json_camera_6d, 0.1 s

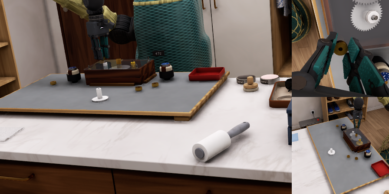R -189 -182 2082, 12 95 29, -74 28 -62, 22. Camera 540, -13 -95 -29
{"arm": {"position": [-0.189, -0.182, 2.082], "rotation": [0.665, 0.140, -0.734, -0.737, 0.279, -0.615], "gripper": 0.022}}

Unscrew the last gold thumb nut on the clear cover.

{"arm": {"position": [-0.188, -0.179, 2.081], "rotation": [0.929, -0.012, -0.370, -0.347, 0.319, -0.882], "gripper": 0.012}}
